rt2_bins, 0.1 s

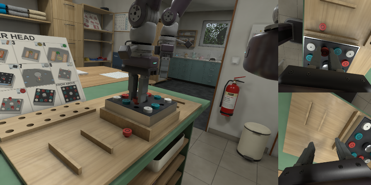R 443 -77 154, 1 1 -100, -58 81 0, 60. L 388 168 113, -1 -1 -100, 100 1 -1, 24. Base. Camera 121 534 262, 56 -78 -28, -80 -60 9

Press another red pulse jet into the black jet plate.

0 128 128 128 128 128 128 92 128 128 128 128 128 128 222 128 128 128
